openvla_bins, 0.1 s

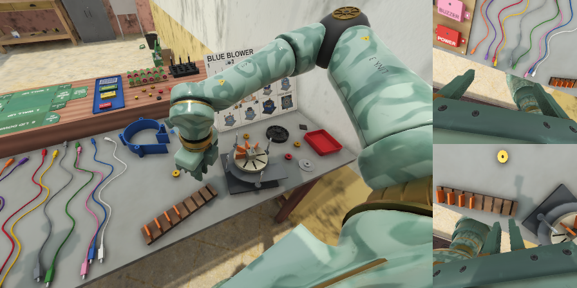R -41 78 452, 1 68 73, 46 -65 60, 16. L -488 114 210, 0 68 73, 86 -38 35, 110. Base. Head -31 47. Camera 524, 0 -68 -73

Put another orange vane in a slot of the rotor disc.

115 144 130 129 141 143 37 128 128 128 128 128 128 255 128 128 128 128 128
